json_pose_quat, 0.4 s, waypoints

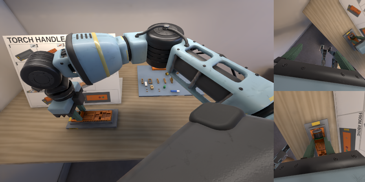R 511 25 53, 0 0 -100, 84 -54 0, 31. L 469 288 265, 0 0 -100, 0 -100 0, 110. Base. Head -34 48. Camera 219 -44 411, 55 -38 -74, -56 -83 0
{"right": {"position": [0.511, 0.025, 0.053], "rotation": [0.001, -0.877, -0.481, 0.000], "gripper": 0.031}, "left": {"position": [0.469, 0.288, 0.265], "rotation": [0.000, 1.000, 0.000, 0.000], "gripper": 0.110}, "base": [0.000, 0.000, 0.000], "head": [-0.599, 0.840]}

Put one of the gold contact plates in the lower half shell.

{"right": {"position": [0.511, 0.025, 0.048], "gripper": 0.022}}
